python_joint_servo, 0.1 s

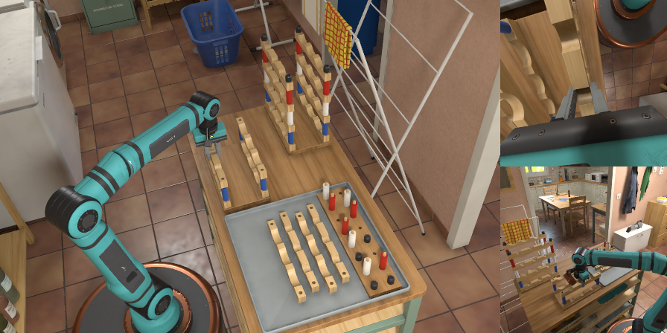R joints -56 -15 111 0 83 -53, 309 366 985, 0 0 -100, -95 -32 0, 27. Base. Camera 610 -987 2300, -9 70 -71, 100 4 -8
arm.servo_j([-0.974, -0.262, 1.945, 0.002, 1.453, -0.928])
arm.gripper.move(0.027)
base.move(0.000, 0.000, 0.000)

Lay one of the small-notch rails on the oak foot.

arm.servo_j([-0.964, -0.259, 1.877, 0.001, 1.517, -0.938])
arm.gripper.move(0.039)
